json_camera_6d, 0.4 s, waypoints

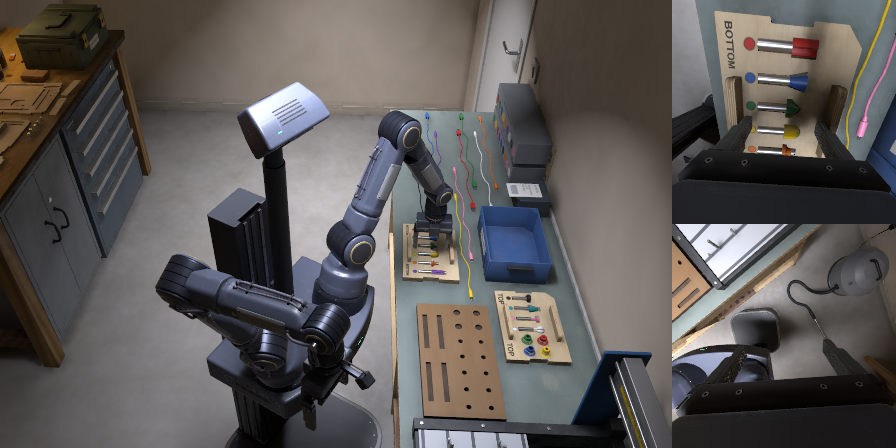R -17 350 1219, 0 75 66, -52 56 -64, 110. L 311 69 2016, 0 75 66, 100 6 -6, 90. Base. Camera 1426, 0 -75 -66
{"right": {"position": [-0.017, 0.350, 1.219], "rotation": [0.852, 0.346, -0.393, -0.524, 0.563, -0.639], "gripper": 0.110}, "left": {"position": [0.311, 0.069, 2.016], "rotation": [0.086, -0.658, 0.748, 0.996, 0.057, -0.064], "gripper": 0.090}, "base": [0.000, 0.000, 0.000]}

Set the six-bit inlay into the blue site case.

{"right": {"position": [-0.016, 0.350, 1.219], "rotation": [0.852, 0.346, -0.394, -0.524, 0.563, -0.639], "gripper": 0.110}, "left": {"position": [0.311, 0.077, 2.023], "rotation": [0.086, -0.658, 0.748, 0.996, 0.058, -0.063], "gripper": 0.109}, "base": [0.000, 0.000, 0.000]}
